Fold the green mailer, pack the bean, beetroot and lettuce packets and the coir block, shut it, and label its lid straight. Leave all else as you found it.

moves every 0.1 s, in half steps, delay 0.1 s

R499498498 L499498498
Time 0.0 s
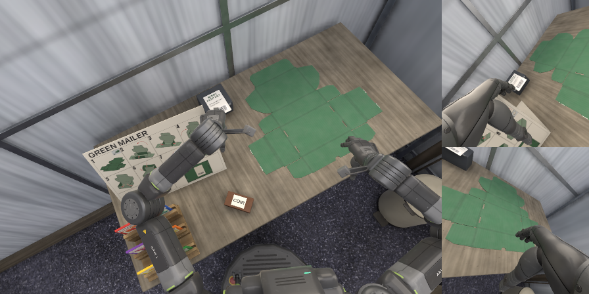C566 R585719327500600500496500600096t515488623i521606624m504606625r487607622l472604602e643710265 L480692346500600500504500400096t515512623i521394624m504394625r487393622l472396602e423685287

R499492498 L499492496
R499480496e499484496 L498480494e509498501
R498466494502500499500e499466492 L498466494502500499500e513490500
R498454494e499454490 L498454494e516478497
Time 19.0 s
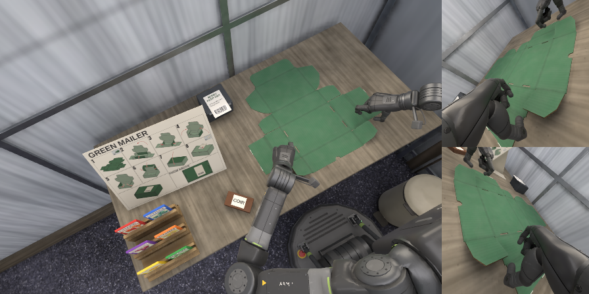C566 R618742379485599506408484535029t517516607i516578607m506544574r490540566l479539559e720681344 L536742337503599515474516405029t517484607i516422607m506456574r490460566l478461559e496700235

hold
hold
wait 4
R494528496487498506500e492502507 L506528500499502484500
R489554491477496514500 L513554502497504472500
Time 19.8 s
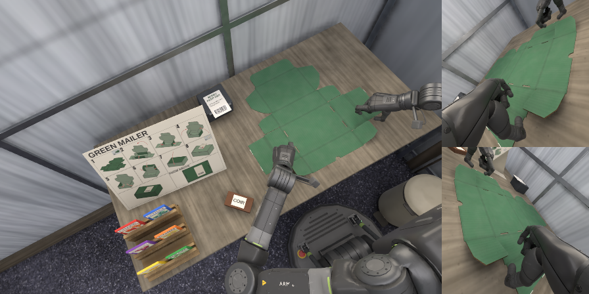C566 R618742379485599505408485535029t516516607i516578607m506544574r490540566l479539559e719681345 L537742337504599515474516405029t516483607i516422607m506456574r490460566l478461559e496700235

R475546489477496514500 L524546509495504472500
R465514484483496507500 L535514518496504482500
R467484483490498503500 L533484517
R477464486 L523466512499500498500
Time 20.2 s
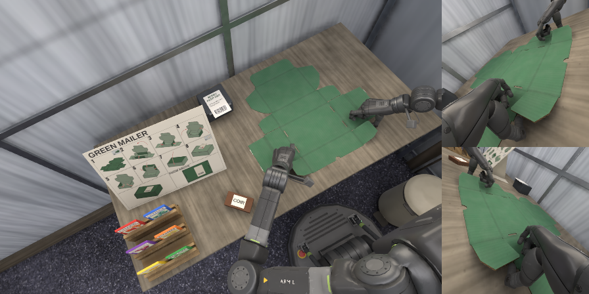C566 R612749375478597489408483535029t516516607i516578607m506544574r490540566l479539559e715685347 L543749340521597512474517405029t516483607i516422607m506456574r490460566l478461559e498703238

R477456486 L524456509
R469456483 L531454513
R462464481 L538462519499498498500t500501500
R458472480499504503500 L541472523501496496500
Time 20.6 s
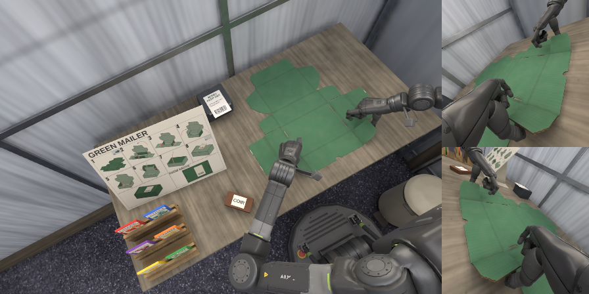C566 R607741372478597489408483535030t516516607i516578607m506544574r490540566l479539559e712684349 L549741342521597512475517405029t516484607i516422607m506456574r490460566l478461559e499704244

R458484480495512504500 L541484523500490494500
R458490480490518507500 L538492521501482489500
R463498482486524509500 L536500520501476483500
R464504484487526511500 L533506519500474481500
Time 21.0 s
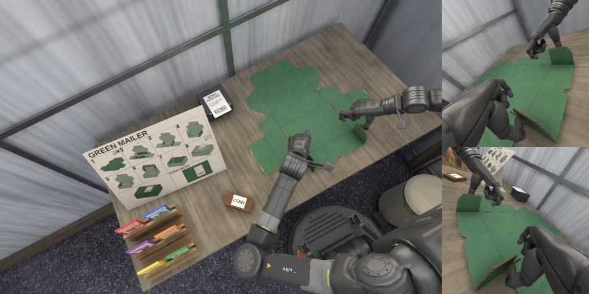C566 R599738369475596487411482542030t516516607i516578607m506544574r490540566l479539559e709688350 L556738347525596514482518403030t515484607i516422607m506456574r490460566l478461559e503708248

R468514485487526512500 L530514516501474483500
R470522484489524512500t500500499 L528522516503476484500t501499500
R472530486492518509500 L528530514503482489500
R475536487496512506500 L523536512502488493500
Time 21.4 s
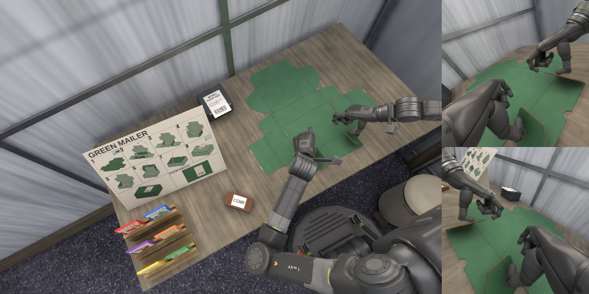C566 R591741366464592483422480559029t516516607i516578607m506544574r490540566l479539559e705696347 L563741351534592520503520402030t516484607i516422607m506456574r490460566l478461559e511717249

R482536491 L517534507
R489522493 L510522505501498502500
R497474499508498493500 L503474501501502510500
R505432503515496487500t501499500e498468526 L494432496500504519500
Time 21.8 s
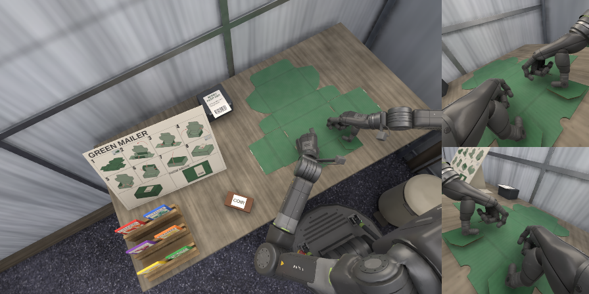C566 R588747364462591484425480564029t515517607i516578607m506544574r490540566l479539559e702702345 L567747353535591522508521402029t516483607i516422607m506456574r490460566l478461559e517722249

R516406516520494485500e505446534 L477406495500508525500t500501500
R524414528522490483500 L461414496498510528500
R520448555522488483500 L442446516498512528500
R508482579518488484500 L428482538497512524500
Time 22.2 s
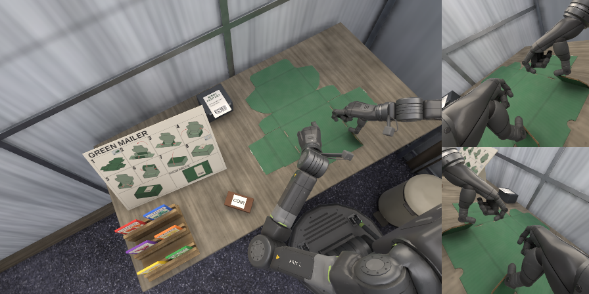C566 R591732367471596494421480558029t516516607i516578607m506544574r490540566l479539559e703694350 L562732352521595521501521402030t516484607i516422607m506456574r490460566l478461559e511715255

R503502594515490487500 L422502550498510520500
R501506596515490487500 L421506555498510520500
R504514591515490487500 L422512552498510520500
R503520587515492489500 L425520549500508519500
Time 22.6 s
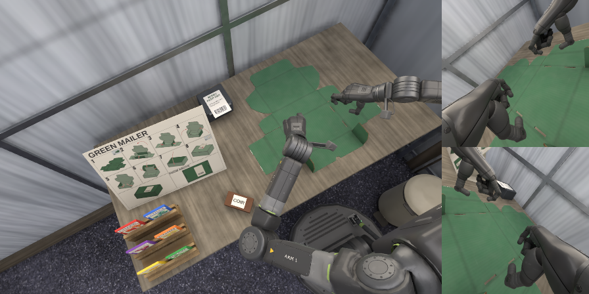C566 R592730386482598504415482549029t516516607i516578607m506544574r490540566l479539559e699688355 L546730362507598518489518402030t516484607i516422607m506456574r490460566l478461559e506707261

R505528587516492491500 L427528547502506518500
R505534587516492491500 L427534547504506518500
R506538584514494491500 L429538546501506516500
R504538585514494491500 L427538547501506516500
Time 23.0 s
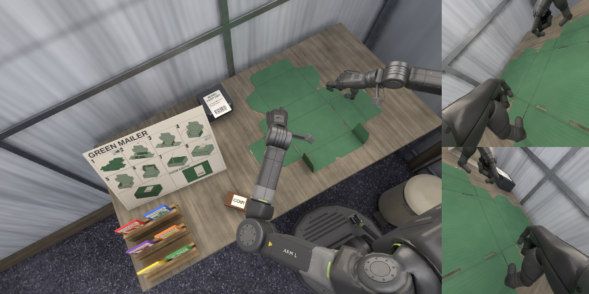C566 R593736405489598513410484541029t516516607i516578607m506544574r490540566l479539559e692687358 L530736372495598517482516403030t516484607i516422607m506456574r490460566l478461559e505704266

R504536585514494491500 L428536544503506516500
R503534577514494491500 L433534540502506514500
R504520547 L457520524501504510500
R503506516506498498500 L486506509
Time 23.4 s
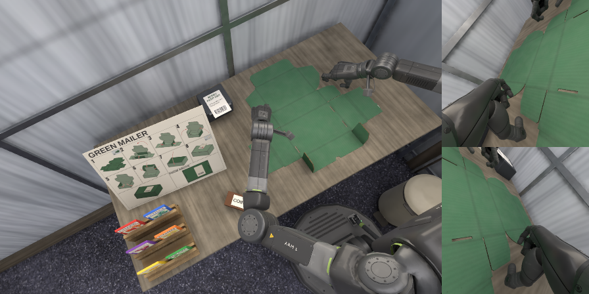C566 R594745423494597522408486536029t516516607i516578607m506544574r490540566l479539559e682689361 L514744382485597518476514404030t516484607i516422607m506456574r490460566l478461559e506701273

hold
hold
hold
L499498498
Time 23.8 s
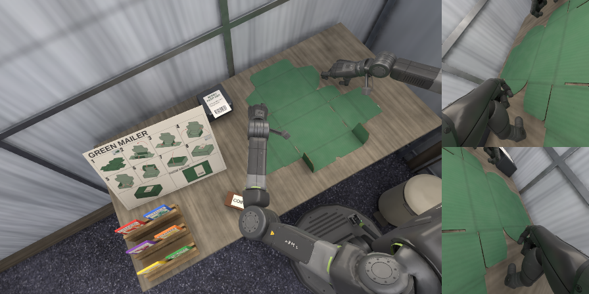C566 R595745426495597524407486535029t516516607i516578607m506544574r490540566l479539559e681689361 L512745383483597519474514404030t516484607i516422607m506456574r490460566l478461559e507701274

hold
R499498496
hold
hold
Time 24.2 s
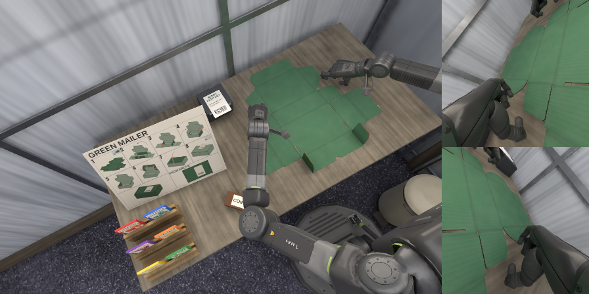C566 R594746426495597524407486535029t516516607i516578607m506544574r490540566l479539559e681689361 L512745383483597519475514404030t516484607i516422607m506456574r490460566l478461559e507701274

hold
R502510499e494498502 L499510498e501496502
R502520499 L499520498
R499524498 L500526500
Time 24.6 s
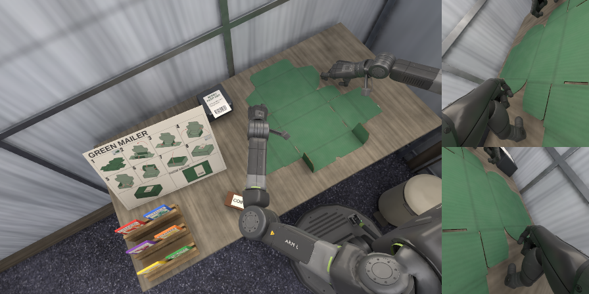C566 R595747426495597524407486535029t516516607i516578607m506544574r490540566l479539559e681689361 L512747383483597518475514404030t516484607i516422607m506456574r490460566l478461559e507701274

R499522496 L504524499
R494512496 L509514501
R489506493 L516506503
R484506490 L519506507t501500500
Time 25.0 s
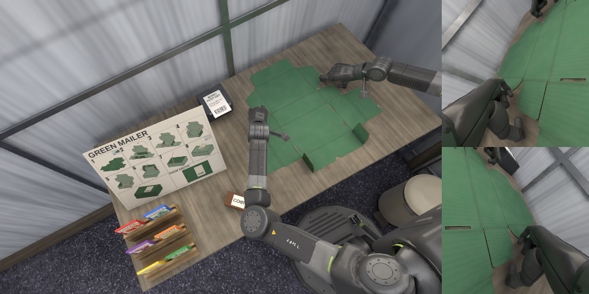C566 R594750425495597524407486535029t515516607i516578607m506544574r490540566l479539559e680690361 L513750384483597519475514404030t515484607i516422607m506456574r490460566l478461559e508702274

R484502490 L515502508
R489494493 L509494503t502500500
R494484496 L507484502
R492470494 L509470503
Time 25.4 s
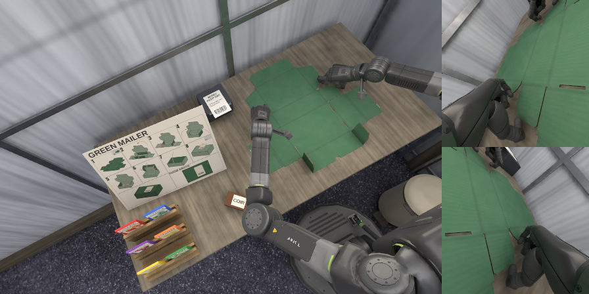C566 R592750424495597524407487535030t514515607i516578607m506544574r490540566l479539559e678690361 L515750385483597518475513404030t514485607i516422607m506456574r490460566l478461559e509702276

R489458491t503500500 L514458504
R481456487 L520456504t504499499
R478460484 L523460507
R472464484t505502499 L526466510t505498499
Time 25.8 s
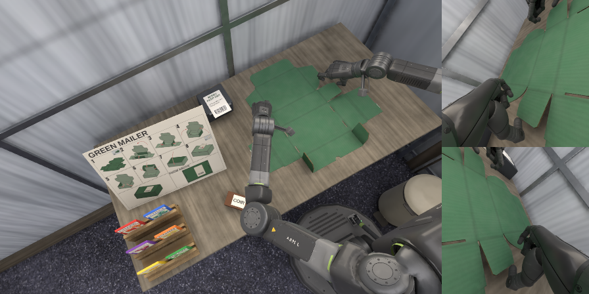C566 R590743424495597524407487535031t513514608i516578607m506544574r490540566l479539559e679688362 L516743386483597518474514404030t513485607i516422607m506456574r490460566l478461559e508700276

R469468483 L531470513t506498499
R464474480t507503499 L536474516
R467480483496500501500 L534480514t507498499
R492486496490498503500t508502499 L508486504499500490500
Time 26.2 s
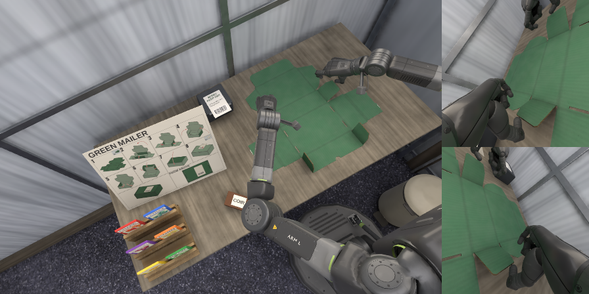C566 R585735421495597524407487535029t514516607i516578607m506544574r490540566l479539559e677685363 L522735388483597519474514404028t514483606i516422607m506456574r490460566l478461559e509698280

R524498515485498507500 L474498490496502482500t507500500
R543524537478498511500 L445524484496502474500
R548542544473498515500t499499500 L434542485497504472500t499501500
R532534528481498512500t496499500 L455534491500502479500t496501500
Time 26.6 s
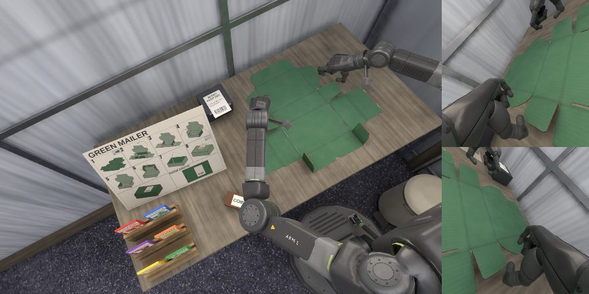C566 R592740427488599508407486535028t520517606i516578607m506544574r490540566l479539559e676687362 L513740386500599516475515404028t520483606i516422607m506456574r490460566l478461559e508698278

R511512509
Rt497499500 L501498497t497501500
R501496497
hold
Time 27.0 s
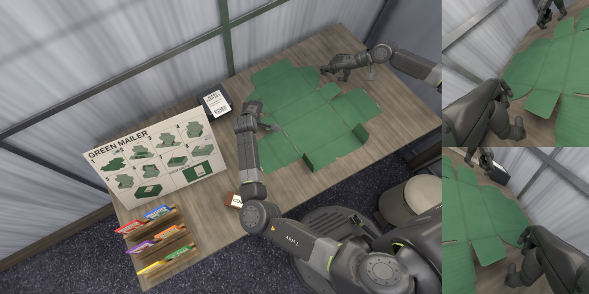C566 R593742428485599505408484535029t516517607i516578607m506544574r490540566l479539559e675688362 L511742386503599516475516405029t516483607i516422607m506456574r490460566l478461559e508698278

hold
hold
R502496499
hold
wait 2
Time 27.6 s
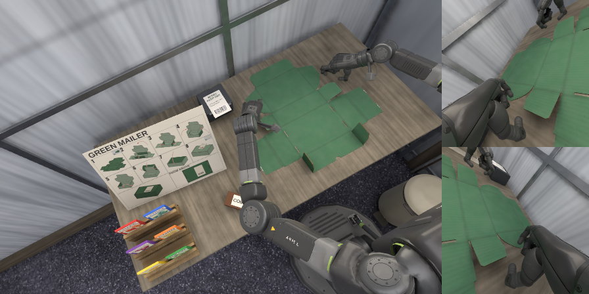C566 R593742428486599505408485535029t516516607i516578607m506544574r490540566l479539559e675688362 L511742386503599516475516405029t516484607i516422607m506456574r490460566l478461559e508698278

R494526496487498506500 L504528501498504486500
R487552492476496512500 L512552505495506472500
R474548483476494512500 L525546513495504472500
R464514480484496509500 L535514518496502482500
